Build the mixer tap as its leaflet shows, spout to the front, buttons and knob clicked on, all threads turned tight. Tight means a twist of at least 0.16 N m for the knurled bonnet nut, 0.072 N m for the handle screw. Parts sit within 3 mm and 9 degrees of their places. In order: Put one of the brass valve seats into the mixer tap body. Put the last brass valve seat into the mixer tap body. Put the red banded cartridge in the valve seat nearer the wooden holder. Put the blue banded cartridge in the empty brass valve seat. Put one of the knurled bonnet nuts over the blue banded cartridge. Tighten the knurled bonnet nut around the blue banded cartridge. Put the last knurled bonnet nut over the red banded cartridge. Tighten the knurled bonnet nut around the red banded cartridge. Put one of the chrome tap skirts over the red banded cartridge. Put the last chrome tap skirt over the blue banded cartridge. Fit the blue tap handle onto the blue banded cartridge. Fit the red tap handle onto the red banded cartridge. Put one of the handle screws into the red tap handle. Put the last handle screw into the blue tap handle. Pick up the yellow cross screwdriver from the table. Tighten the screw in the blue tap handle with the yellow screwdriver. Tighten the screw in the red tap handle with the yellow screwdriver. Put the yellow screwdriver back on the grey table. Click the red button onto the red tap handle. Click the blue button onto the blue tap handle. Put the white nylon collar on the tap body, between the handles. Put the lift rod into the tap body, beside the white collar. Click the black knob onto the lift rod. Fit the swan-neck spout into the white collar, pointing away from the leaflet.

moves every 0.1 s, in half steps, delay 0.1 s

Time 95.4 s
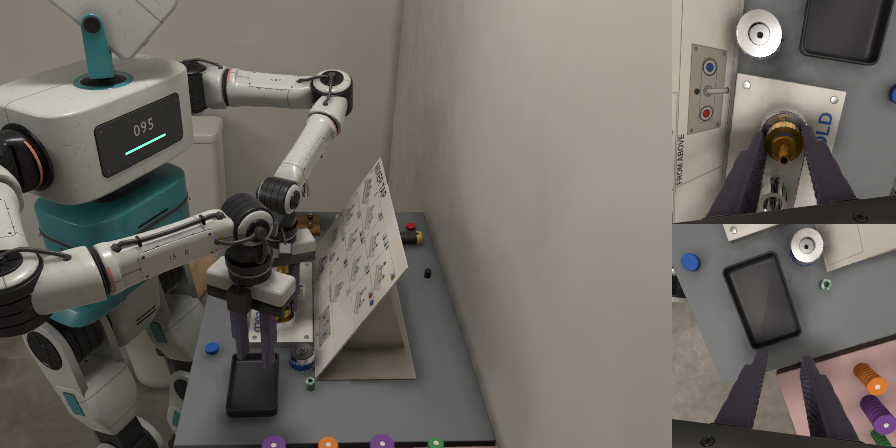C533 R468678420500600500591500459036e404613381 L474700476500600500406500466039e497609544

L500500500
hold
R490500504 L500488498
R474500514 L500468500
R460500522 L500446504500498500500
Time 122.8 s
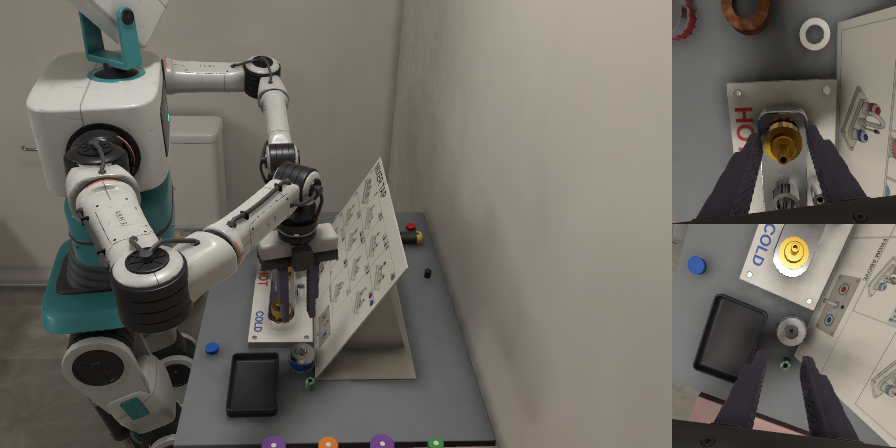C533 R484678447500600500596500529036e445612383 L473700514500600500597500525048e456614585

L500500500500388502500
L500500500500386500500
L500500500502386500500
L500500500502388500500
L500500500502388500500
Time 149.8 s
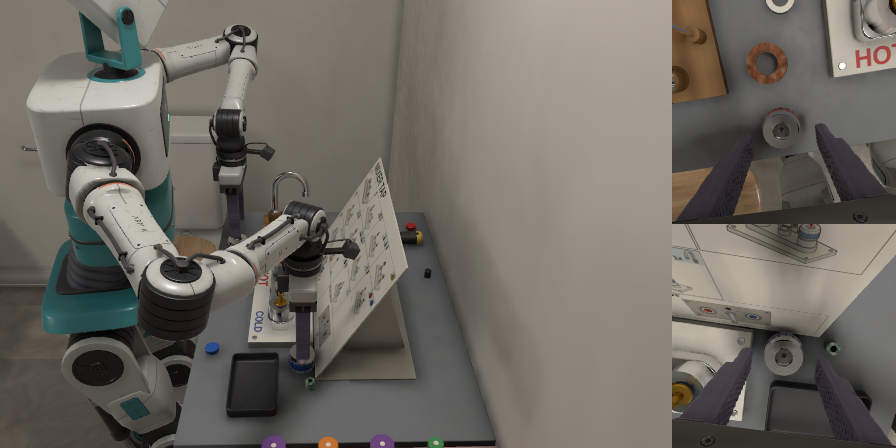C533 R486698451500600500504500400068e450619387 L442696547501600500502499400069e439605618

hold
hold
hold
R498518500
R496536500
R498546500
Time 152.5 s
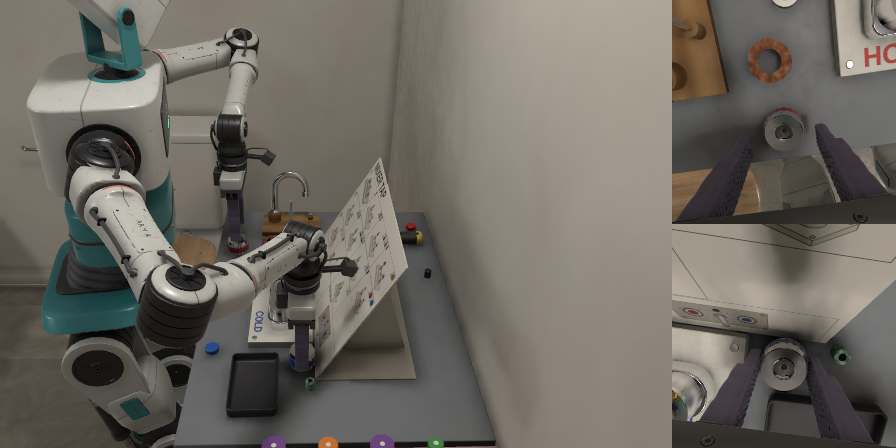C533 R485705451500600501504501400050e450620387 L442698547500600500503500400069e439607618

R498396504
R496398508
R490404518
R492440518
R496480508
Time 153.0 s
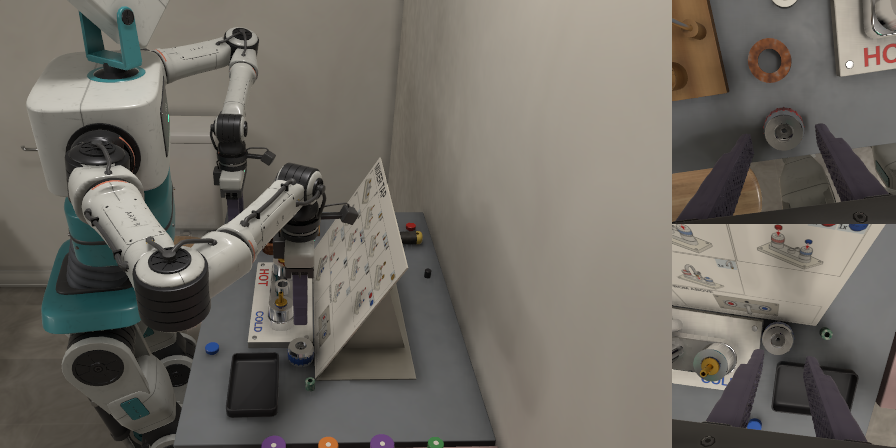C533 R484679453501600500504500400044e450613386 L442698547500600500503500400069e439607618

hold
R500500500500500500525
R500518502
R502544502
R502570500
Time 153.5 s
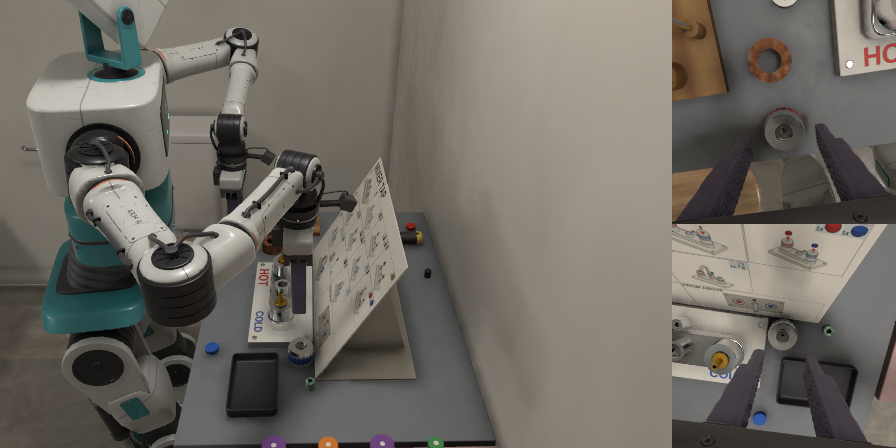C533 R484677455500600500504500400044e451613387 L442698547500600500503500400069e439607618

R502586502
R502580502
R502560500
R500534500
hold
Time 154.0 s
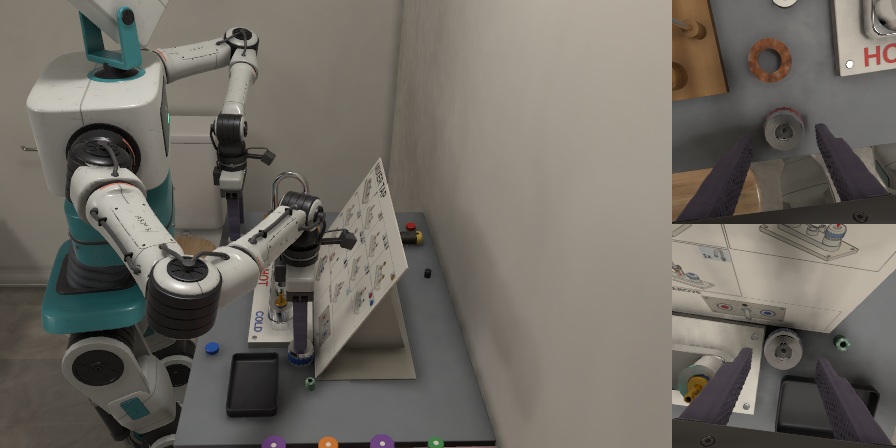C533 R484697455500600500504500400069e452619388 L442698547500600500503500400069e439607618

hold
R500502500
R502518500
R502534502500502500500
R500544502
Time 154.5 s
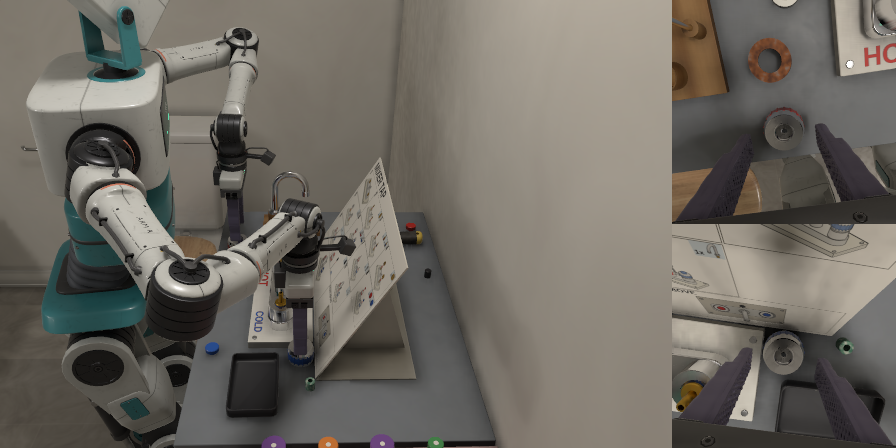C533 R484700455500600500504500400069e452620388 L442698547500600500503500400069e439607618

R498546500
R500538500
R500528500
R500528498500500502477
R500528498
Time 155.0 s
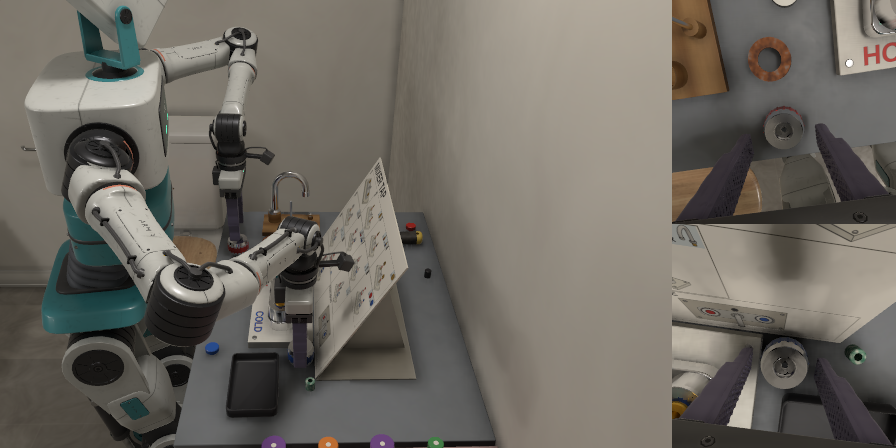C533 R484707455501600501503501400068e452623389 L441698547500600500503500400069e439607618

hold
hold
R500526488490502502500
hold
hold
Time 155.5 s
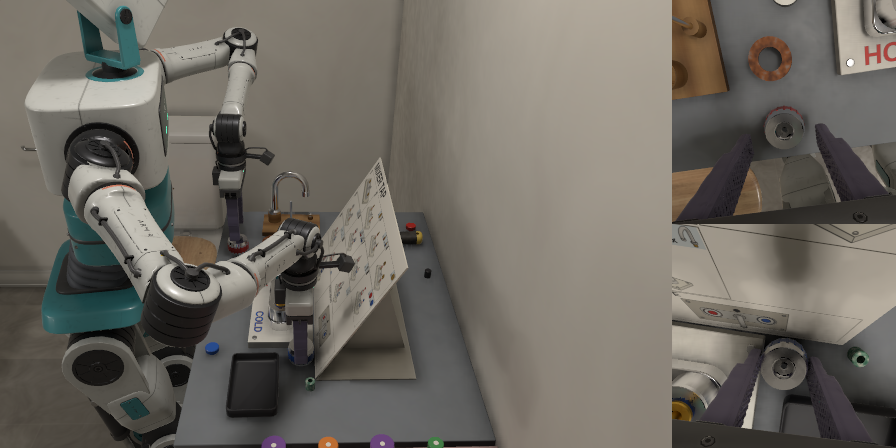C533 R485708456501600503504503400050e451623388 L441698547500600500503500400069e439607618

R498526494492502504493
R498526494492502504504
hold
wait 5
R498498498e516496512
R494468504e516488510
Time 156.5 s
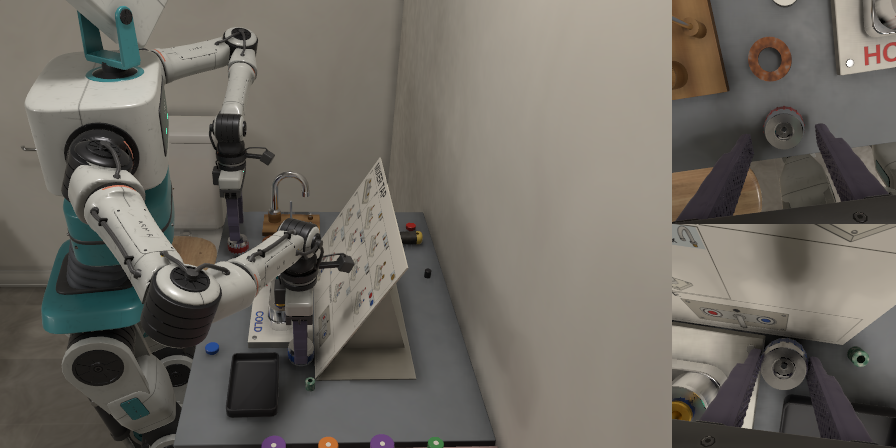C533 R485707456501600503503503400050e451623388 L441698547500600500503500400069e439607618

R490430522e516478508
R482406536
R478402546
R476408552
R474420556
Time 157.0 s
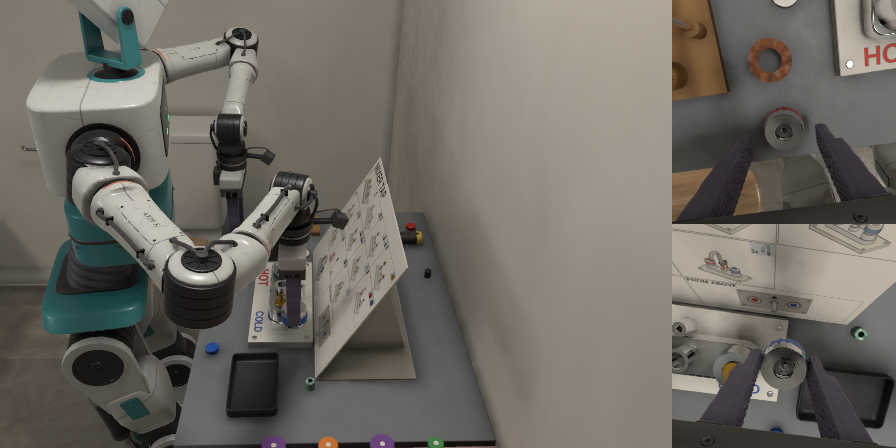C533 R480687464500600500503500400050e456618391 L442698547500600500503500400069e439607618

R474436554
R478468546
R482500536
R488524522
R496532510
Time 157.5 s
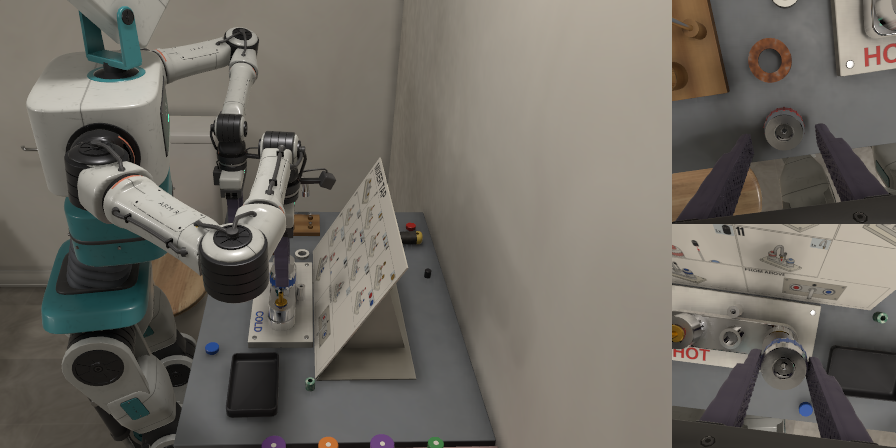C533 R475677476500600500503500400050e466615401 L442698547500600500503500400069e439607618

R500522504
hold
hold
hold
R496510498
R492520498
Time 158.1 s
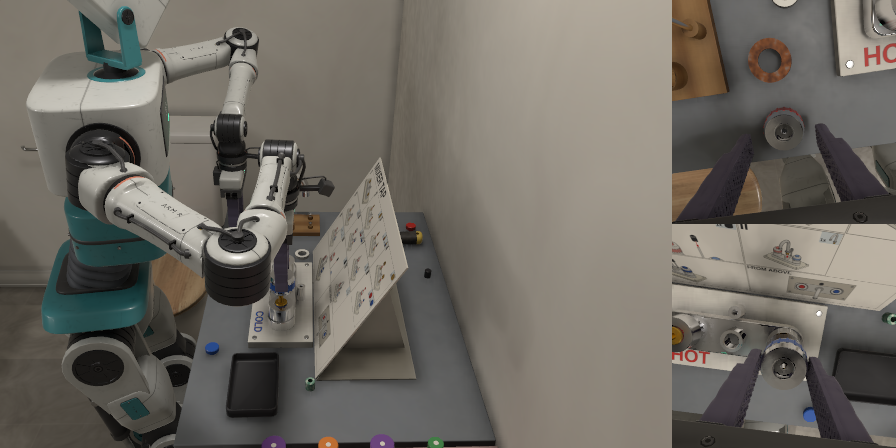C533 R474681477500600500503500400050e467617402 L442698547500600500503500400069e439607618

R494530498
R500534500
R502530500
R500524500
R500512500
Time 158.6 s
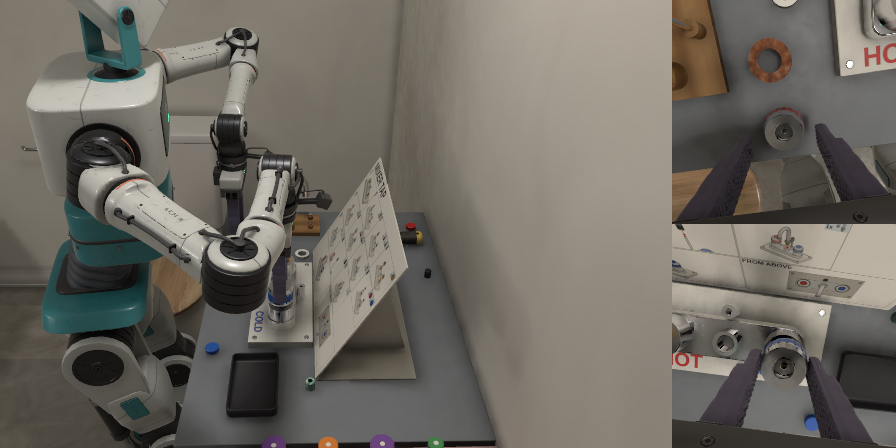C533 R473689476500600500503500400050e466621402 L442698547500600500503500400069e439607618

hold
hold
R500502498500498500511 L500518500
L498536500
L498546500
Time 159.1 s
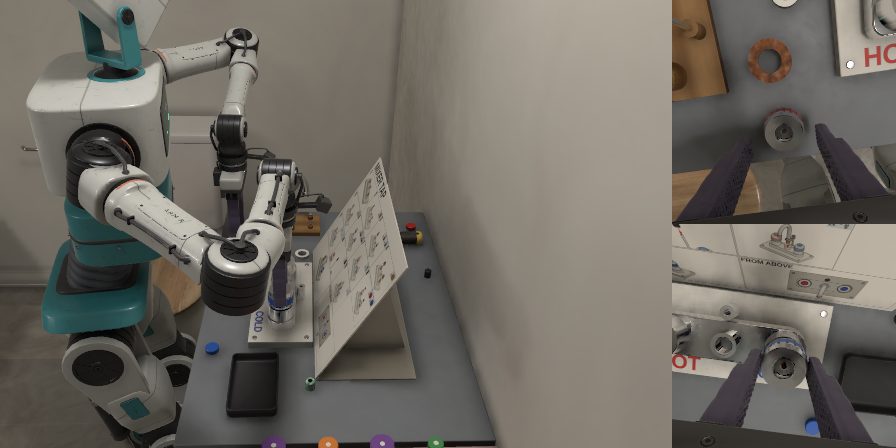C533 R473690476500600500504500400050e466621402 L442699547500600500503500400069e439608618

R500502500 L498546500
L498538500
L500526500
L500514500
hold
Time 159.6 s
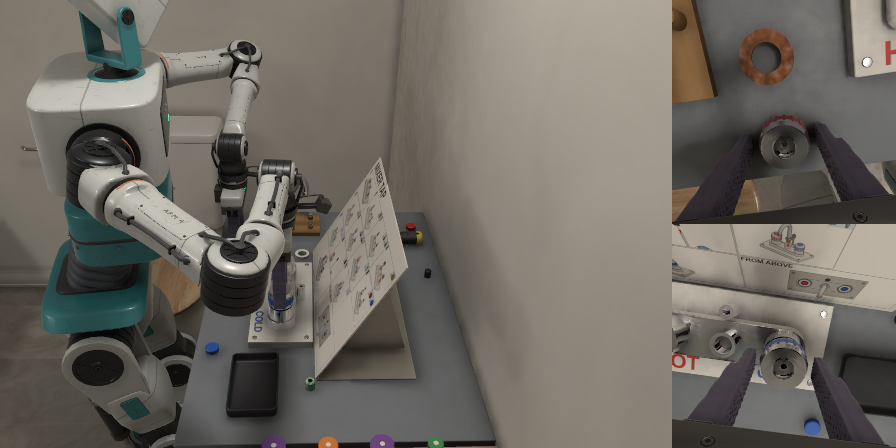C533 R473690476500600500504500400061e466621401 L441710547500600500503500400069e440615617

hold
L500500500500500500477
hold
hold
hold
hold
